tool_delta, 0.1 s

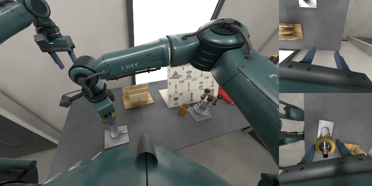R -132 335 206, 0 100 1, -61 0 79, 66. L -335 220 407, 0 100 0, -100 0 -8, 60. Base. Head 3 45. Camera 549, 0 70 71, 100 0 0

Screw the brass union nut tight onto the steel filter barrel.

R500500500500500445500 L500500500 B500500500
